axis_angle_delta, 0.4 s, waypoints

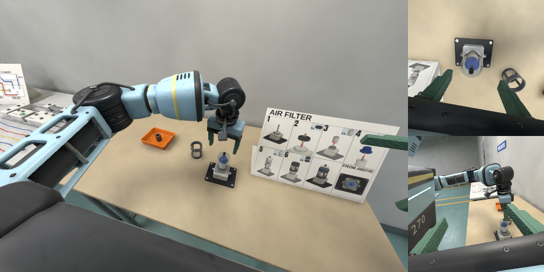R 342 -231 1226, 6 100 -7, 99 -5 9, 110. L 498 46 1040, 4 0 -100, 20 98 1, 84. Base. Head 15 42. Camera 140 22 1409, 71 20 -67, 26 -96 0

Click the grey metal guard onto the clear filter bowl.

right position: 0.0 0.0 0.0
left position: 2.1 3.9 -1.0; rotation: -0.12 -0.10 0.99 48.4
base: 0.0 0.0 0.0
head: -0.1 0.0
